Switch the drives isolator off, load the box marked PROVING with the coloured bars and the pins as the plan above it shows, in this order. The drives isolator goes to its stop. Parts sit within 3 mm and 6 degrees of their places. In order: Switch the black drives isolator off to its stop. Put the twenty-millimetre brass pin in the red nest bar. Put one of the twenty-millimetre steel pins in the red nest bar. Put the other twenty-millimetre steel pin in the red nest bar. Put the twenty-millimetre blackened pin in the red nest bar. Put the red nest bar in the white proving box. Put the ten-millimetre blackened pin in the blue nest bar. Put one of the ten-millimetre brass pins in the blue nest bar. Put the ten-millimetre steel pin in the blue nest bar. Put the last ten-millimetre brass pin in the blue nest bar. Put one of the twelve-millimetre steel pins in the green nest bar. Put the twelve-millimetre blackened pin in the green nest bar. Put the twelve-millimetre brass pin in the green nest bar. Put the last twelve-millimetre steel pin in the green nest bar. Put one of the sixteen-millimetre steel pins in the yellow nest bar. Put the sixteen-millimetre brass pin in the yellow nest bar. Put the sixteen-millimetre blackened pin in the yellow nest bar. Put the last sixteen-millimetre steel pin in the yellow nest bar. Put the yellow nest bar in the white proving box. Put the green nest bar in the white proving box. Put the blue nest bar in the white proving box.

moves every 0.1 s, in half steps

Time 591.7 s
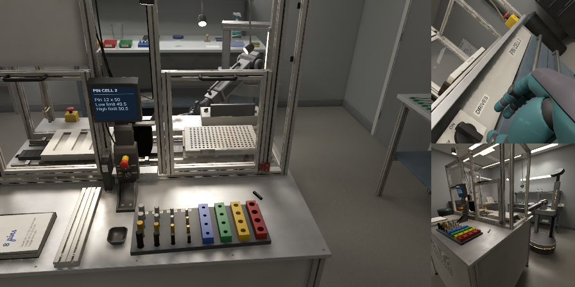C528 R457721714509501400400500491026t515527622i524568623m506568623r492531578l482532571e497713781

hold
hold
R499500496
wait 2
R499500496
R502498480
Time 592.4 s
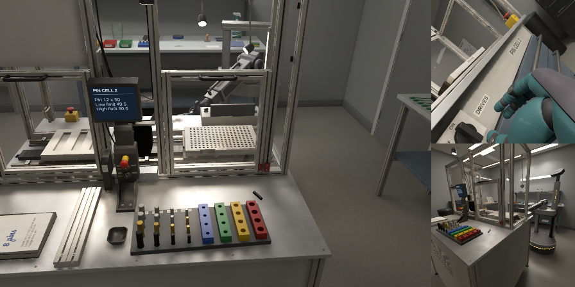C528 R457721714509501400400500491026t515527622i524568623m506568623r492531578l482532571e497713780

R505496465
R506496449
R506494441498500501500
R507496445
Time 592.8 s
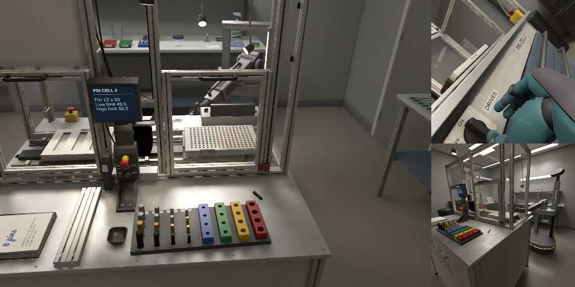C528 R458720705509500400400500491026t515527622i524568623m506568623r492531578l482532571e497713772

R507498454t500502500m500499500
R503498459t500505500i500496500m500495500
R502500465
R502502478t500504500i500496500m500495500
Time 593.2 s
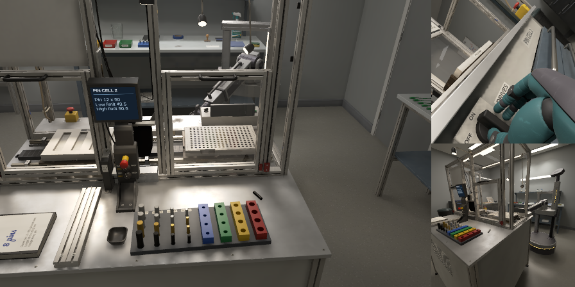C528 R459720695509500400400500491019t515530622i524565623m506564623r492531578l482532571e497713764

R501500492t500499500i500496500m500495500
R499500493i500496499m500495500
Ri500496499m500495500
Rm500495500
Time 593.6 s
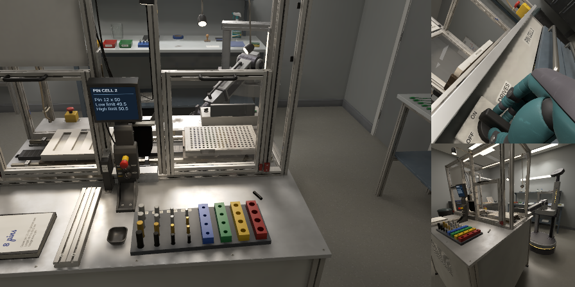C528 R459720694509500400400500491013t515530622i524560622m506558623r492531579l482532571e497713763

Ri500500501m500495500
Rm500496500
Rm500501500
Ri500497499m500501500
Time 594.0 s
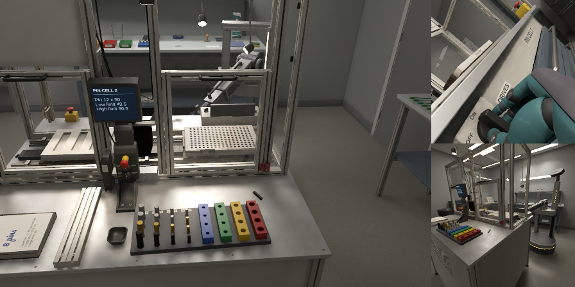C528 R459720694509500400400500491012t515529622i524560622m506554623r492531579l482532571e497713763

Ri500496499
Ri500498499
Ri500502500
R502502493501500502500i500503501
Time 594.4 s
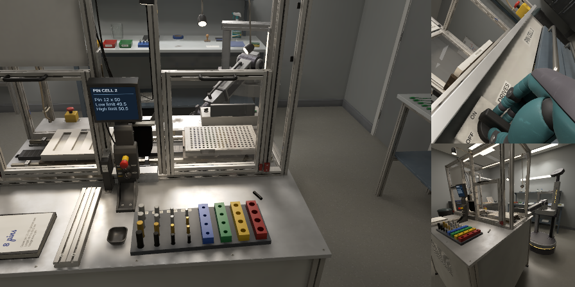C528 R459720694509500400400500491011t515530622i524558621m506555623r492531579l482532571e497713763

R502500493500500513500i500503501
R502500493497500528500
R502500493495500542500i500498499
R501498492494500553500i500496499
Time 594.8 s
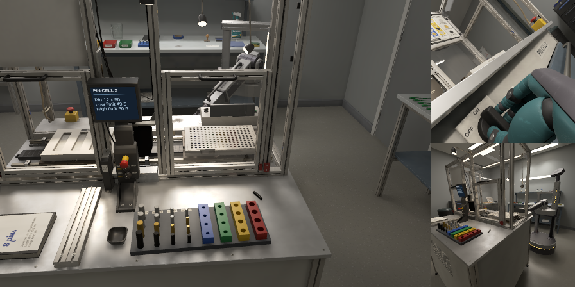C528 R459719694509501400403476491010t517531621i524559622m506554622r492531578l482532571e496717763

R502498493493500562500i500499500
R502500493491500566500t498506499i500503501m500499500r500500499
R502500493493500567500t499519493i498494498m500492496r500499497l501500497
R502500493493502567500t501530486i497484495m499487493r500499496l502499496
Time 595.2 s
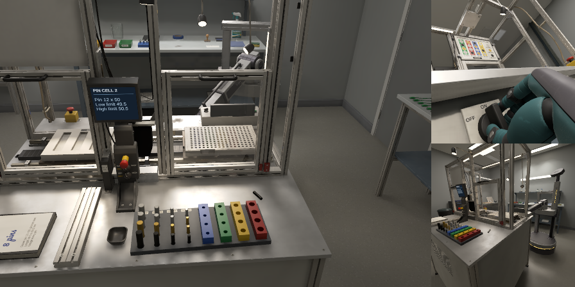C528 R459719694508501400426433493009t520533621i523562623m506551621r492531577l482532569e489727761

R502498493491500569500t500532483i497480493m499485491r500499496
R503498495492500570500t498532484i498478493m498487493r500499496l502499496
R503498495494500569500m499489493r500499496l501499496
R505500493493500567500r500499496l501499496
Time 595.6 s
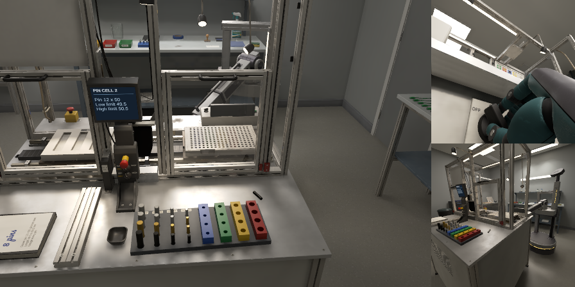C528 R460719694508501400467406497006t519533621i523559622m505550621r492529573l483530563e478733759

R505500493493498565500t499533483i498482494r500499496l501499496
R503502495494498559500i497483494m500487492r500499496l501500497
R502502493493500549500i497484494r500499496l501500498
R501500494496500537500i497486495m500483490r500499496l500501498
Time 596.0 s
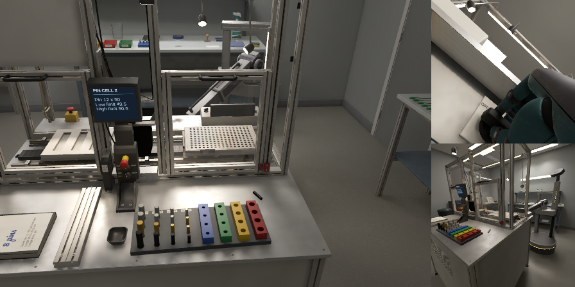C528 R461719694508500400504400500006t514534621i523556621m505554622r492528569l484530560e468734758

R499500493498500520500i498489496m500481489r500500496
hold
Rr500500497l500501499
hold
Rt503525489i498491497m499486493r500500498
R501500494t501509497i499497499m500495498r500500501l500500501
Rt500499500i500501500m499500500
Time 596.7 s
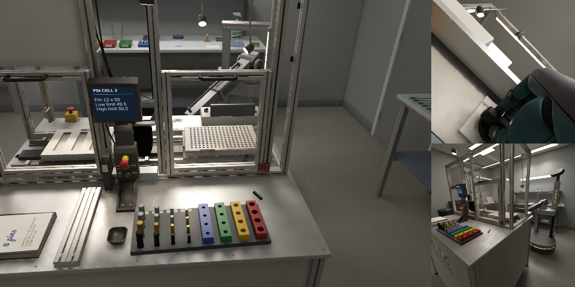C528 R460719694508500400512401501007t516533621i523556622m507554622r492528565l483531557e466734757

R502500496m499501500
hold
R500502497t500499500i500501501m500501500
R500502500t500497500i500503501m500503500
